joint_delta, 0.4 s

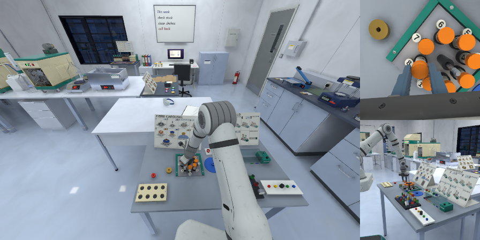R joints -30 45 113 28 14 -61, 500 279 92, 9 18 -98, 89 -46 0, 28. Torso joints 592. Base. Camera 7 175 858, 77 22 -60, 28 -96 0

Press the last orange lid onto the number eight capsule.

R501517496528489471488 B500500500
